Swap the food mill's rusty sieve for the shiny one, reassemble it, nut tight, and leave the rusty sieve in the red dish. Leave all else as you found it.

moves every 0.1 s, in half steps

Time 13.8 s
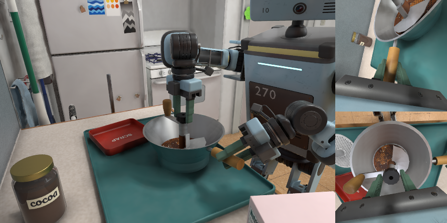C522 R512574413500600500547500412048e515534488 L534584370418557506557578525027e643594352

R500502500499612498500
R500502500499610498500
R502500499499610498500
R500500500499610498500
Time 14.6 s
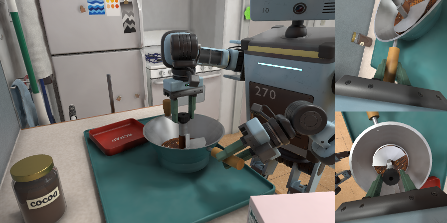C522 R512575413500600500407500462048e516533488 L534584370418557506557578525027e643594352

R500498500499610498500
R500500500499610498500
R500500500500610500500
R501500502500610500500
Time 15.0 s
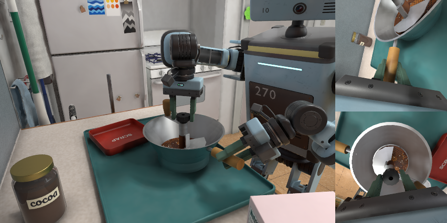C522 R512574413500600500410500543048e516532489 L534584370418557506557578525027e643594352

R502500499499610498500
R500500500499610498500e501488502
R500500500500610500500
R500500500500610500500
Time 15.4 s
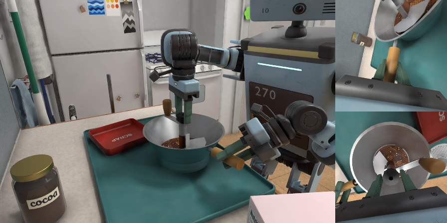C522 R512574413500600500471500596048e516530489 L534584370418557506557578525027e643594352

R500500500497610499500
R500500500497610499500
R500500500500610500500
R500500500502612499500
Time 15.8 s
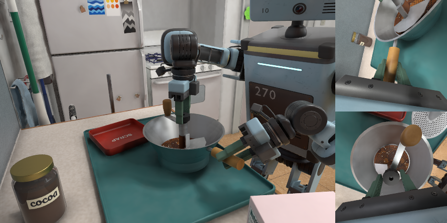C522 R512574413500600500552500586048e516529489 L534584370418557506557578525027e643594352

R500498500499610498500
R501500502499610498500
R501500502500604500500
R502500499500564500500
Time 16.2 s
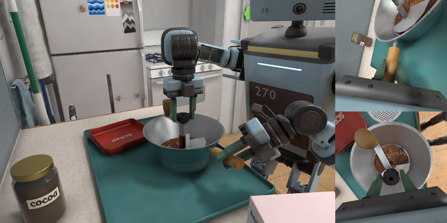C522 R512574413500600500597500525048e516527489 L534584370418557506557578525027e643594352

R502500499500522500500
R500500500500504500500
hold
R498500501500498500460
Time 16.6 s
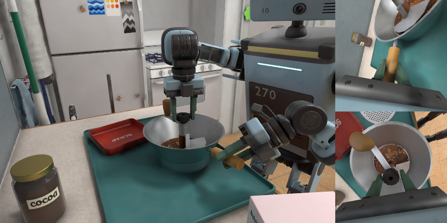C522 R512574413500600500598500521048e517527489 L534584370418557506557578525027e643594352

R500500500500488500460
R500500500500472500460
R500500500500438500490
R500500500500406500490
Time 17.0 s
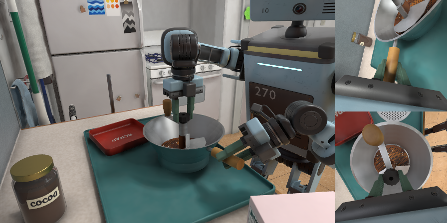C522 R512574413500600500589500545039e516528489 L534584370418557506557578525027e643594352

R500500500500392500490
R500500500501390502500
R500500500501390502500
R500500500501388502500
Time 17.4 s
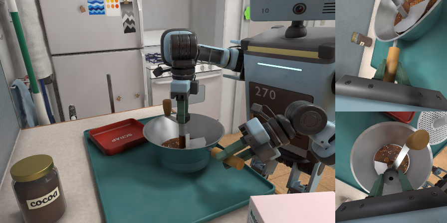C522 R512574413500600500518500598039e516530489 L534584370418557506557578525027e643594352

R500500500501390502500
R500500500501390502500
R500500500501388502500
R500500500501390502500
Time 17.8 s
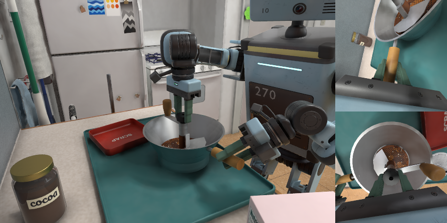C522 R512574413501600500439501579039e516532489 L534584370418557506557578525027e643594352

R500500500501390502500
R500498500501388502500
R500498500499390503500
R500498500499390503500
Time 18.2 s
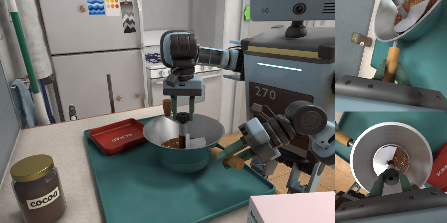C522 R512574413501600500400501508039e515533488 L534584370418557506557578525027e643594352

R500498500502390504500
R500498500500390504500
R498498501499390503500
R498498501499388503500
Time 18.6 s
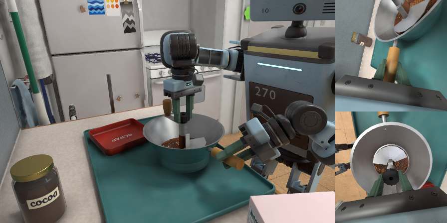C522 R512574413501600500427501431039e515534488 L534584370418557506557579525027e643594352

R498498501500388504500
R498498501500390504500
R498498501499390503500
R498498501499390503500
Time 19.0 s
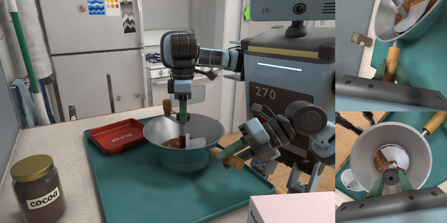C522 R512574413501600501502501400039e515535488 L534584370418557506557579525027e643594352

R498498501499390503500
R498498501499390503500
R500498500499390503500
R500498500500390500500
